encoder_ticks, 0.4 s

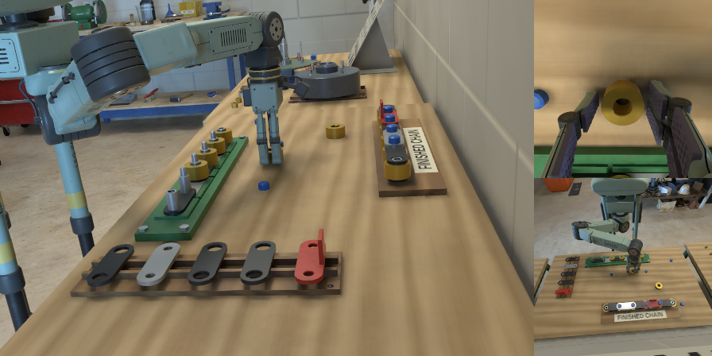R joints 49 110 -81 119 -68 88 65, 619 102 22, 0 0 -100, 11 -99 0, 56. Torso joints 580. Base. Camera 933 -1031 380, -26 90 -33, 96 25 -9
2602,3295,1132,3403,1269,3053,2793,56,580,0,0,2048

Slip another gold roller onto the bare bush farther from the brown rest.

2602,3295,1132,3403,1269,3053,2793,32,580,0,0,2048
